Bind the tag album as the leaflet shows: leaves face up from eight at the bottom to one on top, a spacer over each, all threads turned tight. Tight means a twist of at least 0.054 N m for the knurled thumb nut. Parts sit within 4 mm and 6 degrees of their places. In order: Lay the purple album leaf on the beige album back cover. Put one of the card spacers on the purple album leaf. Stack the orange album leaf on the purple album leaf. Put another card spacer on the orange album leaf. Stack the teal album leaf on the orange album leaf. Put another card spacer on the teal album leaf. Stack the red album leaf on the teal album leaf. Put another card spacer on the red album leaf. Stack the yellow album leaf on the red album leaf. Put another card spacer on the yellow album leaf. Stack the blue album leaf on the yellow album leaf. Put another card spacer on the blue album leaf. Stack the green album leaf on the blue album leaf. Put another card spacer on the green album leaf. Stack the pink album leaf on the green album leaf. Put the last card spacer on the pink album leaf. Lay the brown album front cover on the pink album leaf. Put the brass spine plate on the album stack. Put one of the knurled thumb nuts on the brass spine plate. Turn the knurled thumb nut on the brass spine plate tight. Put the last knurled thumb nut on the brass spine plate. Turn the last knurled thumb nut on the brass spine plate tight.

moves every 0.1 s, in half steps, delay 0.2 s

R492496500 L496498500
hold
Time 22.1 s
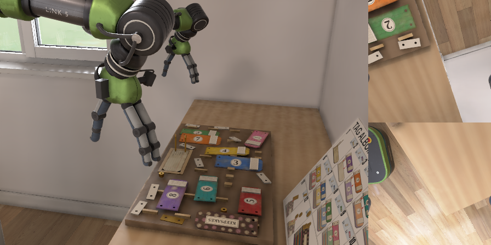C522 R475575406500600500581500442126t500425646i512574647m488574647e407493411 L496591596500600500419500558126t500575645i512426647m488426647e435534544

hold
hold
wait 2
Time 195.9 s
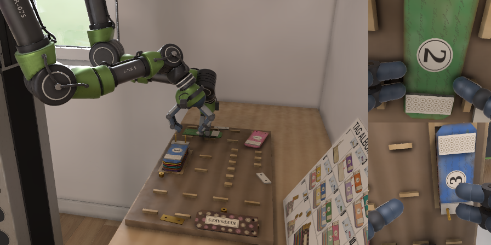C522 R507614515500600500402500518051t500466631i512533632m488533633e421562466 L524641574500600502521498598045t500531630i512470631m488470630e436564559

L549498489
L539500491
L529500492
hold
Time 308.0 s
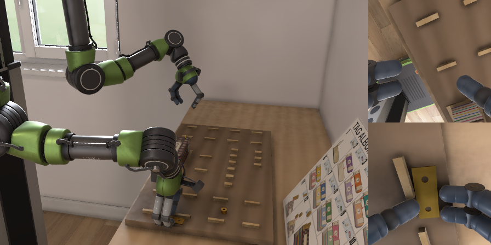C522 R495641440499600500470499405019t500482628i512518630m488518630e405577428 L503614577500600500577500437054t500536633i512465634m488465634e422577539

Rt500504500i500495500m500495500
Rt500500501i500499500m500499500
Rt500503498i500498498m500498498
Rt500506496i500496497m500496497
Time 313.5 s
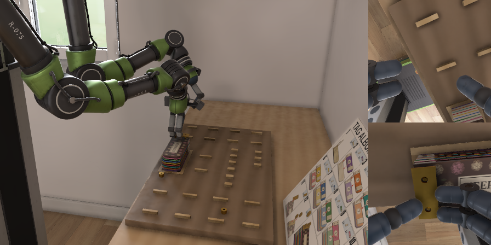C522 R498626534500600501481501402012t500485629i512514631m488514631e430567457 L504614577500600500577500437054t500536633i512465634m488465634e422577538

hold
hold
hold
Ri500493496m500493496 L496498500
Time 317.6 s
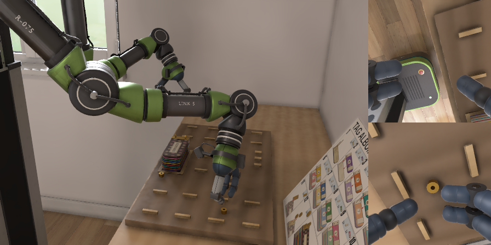C522 R529631447500600500543500590022t500480629i512519631m488519631e454558442 L490614590500600500585500447054t500536633i512465634m488465634e419577536

R498534499
R498544499
R498548499t500504500i500496500m500496500
R498540499i500495500m500495500
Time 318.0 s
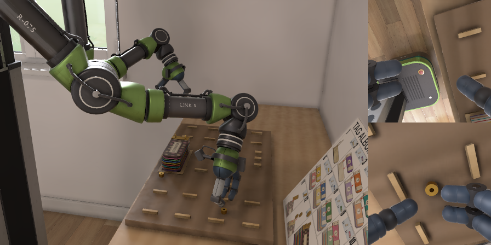C522 R529634447500600500543500590022t500480629i512519631m488519631e455557443 L491614590500600500585500447054t500536633i512465634m488465634e419577537

R498528499t500505500i500495500m500495500
R496516498t500505500i500495500m500495500
Rt500505500i500495500m500495500
Rt500505500i500495500m500495500
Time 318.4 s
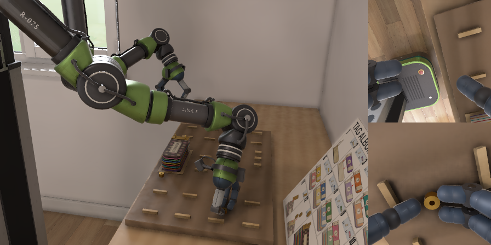C522 R529641447500600500543500590014t500484629i512515631m488515631e458555443 L491614590500600500585500447054t500536633i512465634m488465634e419577536

Rt500500501i500495500m500495500
Rt500501499i500499499m500499499
Rt500504497i500498498m500498498
Rt500507496i500496497m500496497
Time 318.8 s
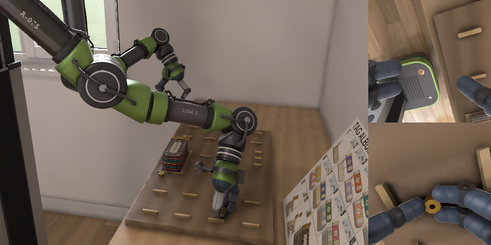C522 R529641447500600500543500590006t500488630i512511631m488511631e458554444 L490614590500600500585500447054t500536633i512465634m488465634e419577536

hold
hold
R498496499i500495497m500495497
hold
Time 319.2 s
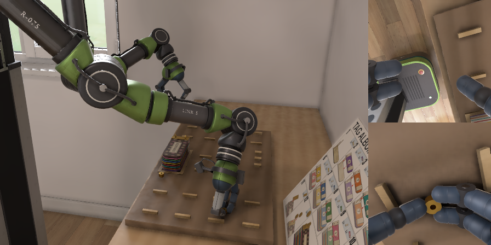C522 R529642447500600500543500590005t500489628i512511630m488511630e458554443 L491614590500600500585500447054t500536633i512465634m488465634e419577536

R498492499
R498488499
R498480499
R496466503500496500500
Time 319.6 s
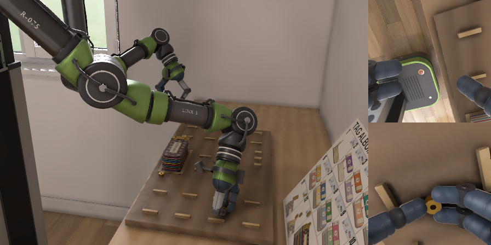C522 R529641447500600500543500590004t500489628i512511630m488510630e458554443 L491614590500600500585500447054t500536633i512465634m488465634e419577536

R492438516500484500500
R481412535500468500500
R468400569500438500500
R456406601500410500500
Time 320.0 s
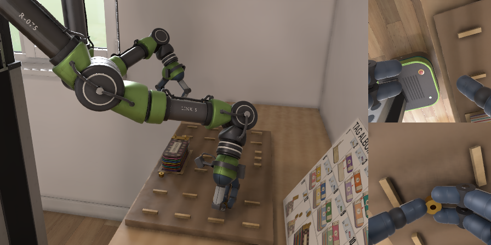C522 R529637448500600500541500591004t500489628i512511630m488510630e456556443 L491614590500600500585500447054t500536633i512465634m488465634e419577536

R445430627500386500500
R439458642499374502500
R436480649499366502500
R436490652500364500500
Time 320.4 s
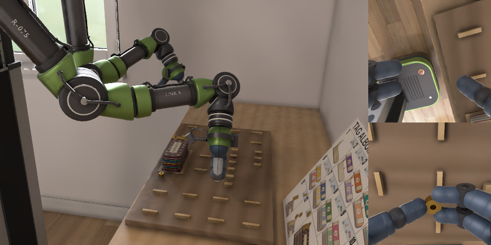C522 R524623461500600500502500600004t500489628i512511630m488510630e444564447 L490614590500600500585500447054t500536633i512465634m488465634e419577537

R436496652500364500500
R436498652501364498500
R436498652501364498500
R436498652501364498500
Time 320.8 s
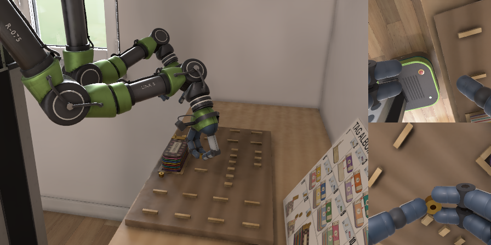C522 R515620485499600500436500577004t500489628i512511630m488510630e432568451 L491614590500600500585500447054t500536633i512465634m488465634e419577537

R435498654503364499500
R438500653503364499500
R442500646504372500500
R447502632504384500500
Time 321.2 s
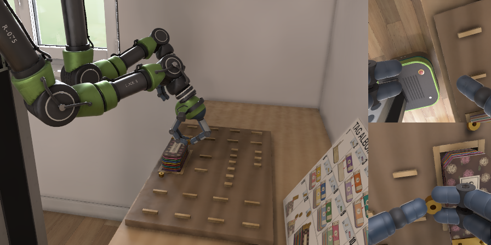C522 R506620508499600498401500515004t500489628i512511630m488510630e425570453 L490614590500600500585500447054t500536633i512465634m488465634e419577537

R458508602504410500500
R470514570504436500500
R484512539
R491508518
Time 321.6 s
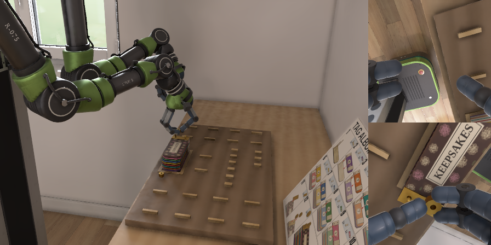C522 R498621530500600498412499453004t500489628i512511630m488510630e425569458 L491614590500600500585500447054t500536633i512465634m488465634e419577537

R495504506503494499500
R497500501
hold
R498498499
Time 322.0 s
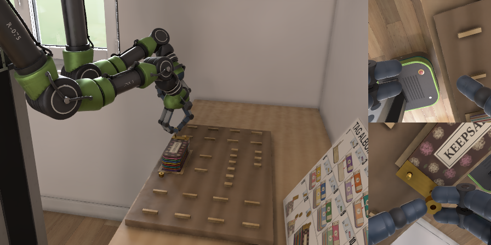C522 R496623535500600500420500440004t500489628i512511630m488510630e425568459 L491614590500600500585500447054t500536633i512465634m488465634e419577536

hold
R498500499
R498502499
R498506499
R498506499
R498508499
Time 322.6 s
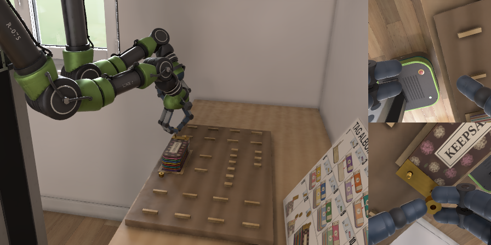C522 R496623535500600500420500439004t500489628i512511630m488510630e425568459 L491614590500600500585500447054t500536633i512465634m488465634e419577536

R496508498
R497508496
R497508496
R499508497
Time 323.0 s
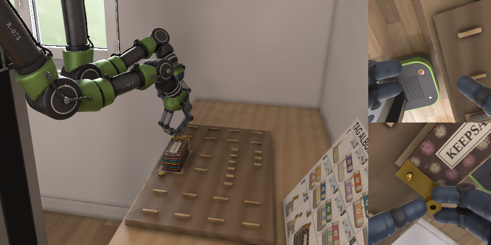C522 R496624535500600500420500439004t500489628i512511630m488510630e425568459 L491614590500600500585500447054t500536633i512465634m488465634e419577536

R498506499
hold
hold
hold
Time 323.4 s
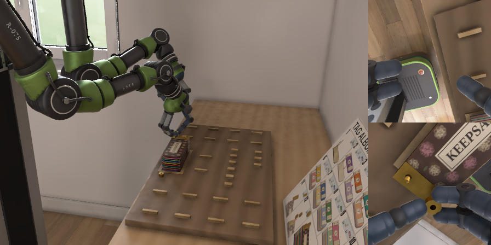C522 R496626535500600500420500439004t500489628i512510630m488510630e425568459 L491614590500600500585500447054t500536633i512465634m488465634e419577536

R499500497500542500500t500508495i500493496m500494497
R497500496499586502500t500509495i500492496m500493497
R497500496500626500500
R497500496498648499500
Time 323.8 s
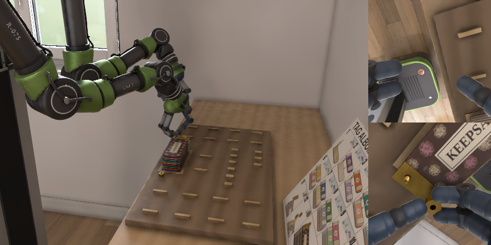C522 R496626535500600500418500442004t500489628i512510630m488510630e425568459 L491614590500600500585500447054t500536633i512465634m488465634e419577537

R499498497499660497500
R499498497499664497500
R499498497497666496500
R497498496497666496500t500508495i500494497
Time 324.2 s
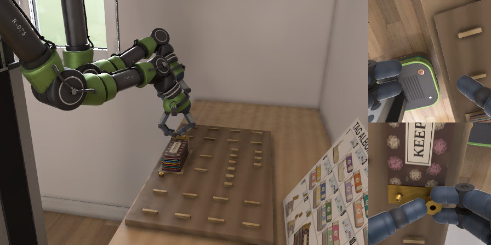C522 R496627534498600500400498510003t500489628i512510629m488509630e427564467 L490614590500600500585500447054t500536633i512465634m488465634e419577536

R497498496496656498500t500504498i500497499m500497499
R496496495496638500500t500499500i500501500m500501500
R496496495496568500500t500498500i500502500m500502500
R497498496497478501500t500497500i500503500m500503500
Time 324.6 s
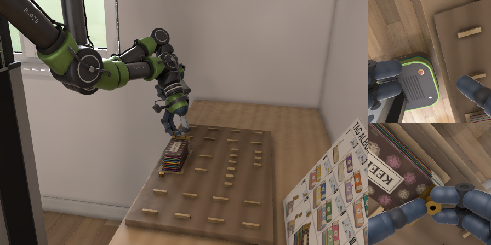C522 R496627534500600502444498583003t500489628i512510630m488509630e436553480 L491614590500600500585500447054t500536633i512465634m488465634e419577536

R498498499499402502500i500503500m500503500
R498498499500358500500t500498500
R498496499498342499500i500502500
R499498497499336497500i500501500m500501500
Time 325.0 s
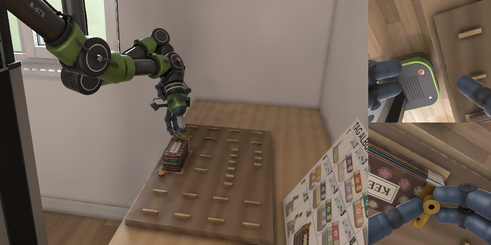C522 R496627534499600501454499589010t500486628i512513630m488512630e438550482 L491614590500600500585500447054t500536633i512465634m488465634e419577536

R501498498499334497500
R500498500502334496500t500500501i500499501m500499501
R500496500503346495500t500504501i500496501m500496501
R500496500505364496500
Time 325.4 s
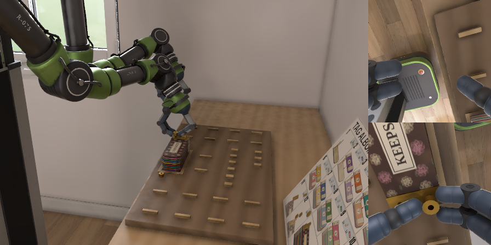C522 R496627535498600500403498523012t500485629i512514630m488514630e429562470 L490614590500600500585500447054t500536633i512465634m488465634e419577536

R500496500505430496500t500505500i500495500m500495500
R500498500504512497500t500499500i500495500m500499500
R499498497503584499500t500502499i500499499m500498499
R499498497500630500500t500506496i500497497m500495497
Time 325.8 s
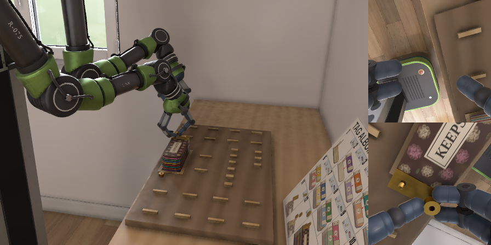C522 R496627535499600499412499452007t500487630i512511631m488511631e425568460 L491614590500600500585500447054t500536633i512465634m488465634e419577537

R501498498501652498500t500511493i500495496m500492495
R499496497499662497500t500512492i500494496m500491495
R500496496497666496500t500510494i500494497
R497494496497668496500
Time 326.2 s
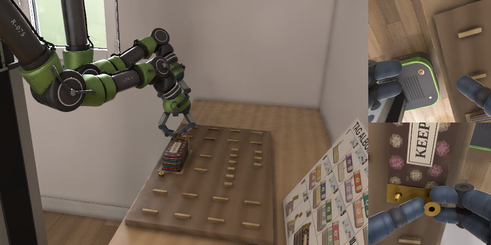C522 R496627534498600500400498503004t500488629i512509630m488510630e427565466 L490614590500600500585500447054t500536633i512465634m488465634e419577537

R497494496496660498500t500505497i500496498m500495498
R497494496496646498500t500501500i500499500m500499500
R497494496496592500500t500499500i500501500m500502500
R499494497496504500500t500498500i500503500m500503500
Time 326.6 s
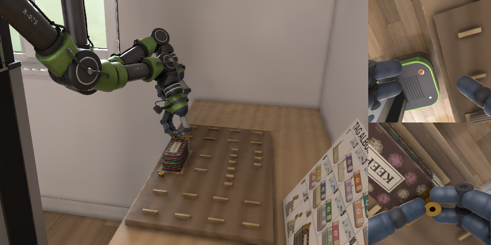C522 R496627534499600502439498579003t500489628i512509630m488509630e435554479 L491614590500600500585500447054t500536633i512465634m488465634e419577536

R499496497497422501500t500497499i500504500m500504500
R498498499499370502500m500503500
R497496496500346500500
R499496497499338497500i500501500
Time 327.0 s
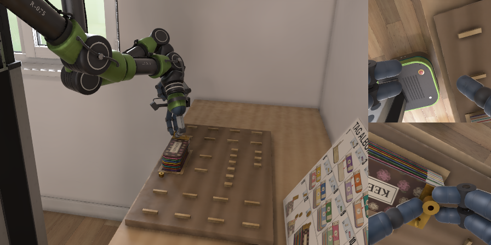C522 R496627534500600500458500591010t500485629i512512630m488512631e438549482 L491614590500600500585500447054t500536633i512465634m488465634e419577536

R499496497499334497500
R500498500502334496500i500501500m500501500
R500498500502340496500t500503501i500496500m500495500
R500496500504356497500
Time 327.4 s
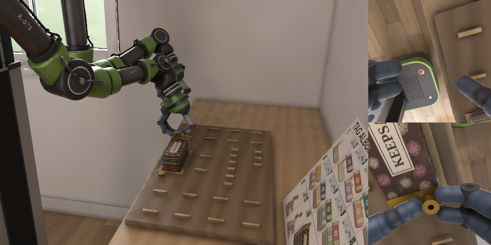C522 R496627535498600500405498530013t500484628i512514630m488514631e429562470 L490614590500600500585500447054t500536633i512465634m488465634e419577536

R502496501505406496500t500504501i500496501m500495500
R500496500504488497500t500499501i500496501m500495500
R501498498502564496500t500502499i500499499m500498499
R499498497501618498500t500506496i500496497m500496497
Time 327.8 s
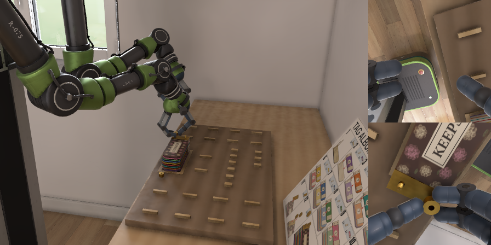C522 R496627535499600499411498454007t500487630i512511631m488510631e425567461 L491614590500600500585500447054t500536633i512465634m488465634e419577537

R501498498501648498500t500510493i500494495m500494495
R500498496499660497500t500510493i500494496m500492495
R500496496499666497500t500510494i500494497
R498494495497666496500t500509495
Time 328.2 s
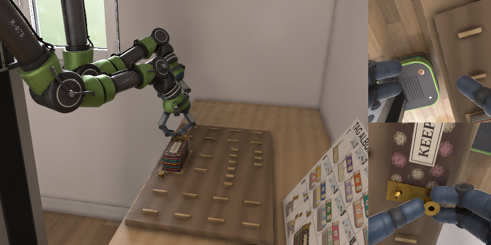C522 R496627535498600500400498497004t500488628i512509630m488509630e426565465 L490614590500600500585500447054t500536633i512465634m488465634e419577537

R497494496496664498500t500506497i500496498m500494497
R497494496496650498500t500502499i500499499m500498499
R497494496496626500500t500499500i500501500m500501500
R497494494496586500500t500498500i500502500m500502500
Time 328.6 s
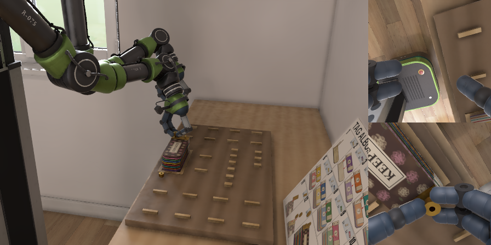C522 R496627534499600502434498575004t500489628i512509629m488509630e434555478 L491614590500600500585500447054t500536633i512465634m488465634e419577536

Rt500497500i500503500m500503500
Rt500498499
Rm500502500
Rt500501500i500501500
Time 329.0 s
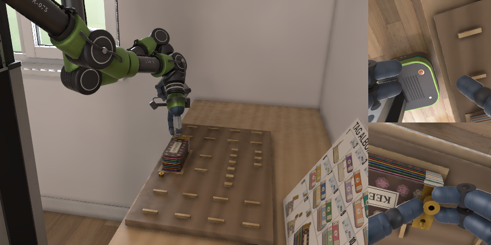C522 R496627534501600500484500599010t500485628i512512629m488512630e442543486 L491614590500600500585500447054t500536633i512465634m488465634e419577536

Rt500501500
R496498498500496500500
R498498499502456501500
R499500502502406501500
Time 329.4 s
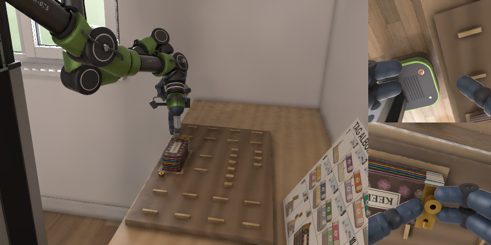C522 R496626534500600500486500599011t500485628i512513630m488513630e443543486 L490614590500600500585500447054t500536633i512465634m488465634e419577536

R500500500500366500500
R498498499498346499500
R499496497499338497500
R499496497499334497500
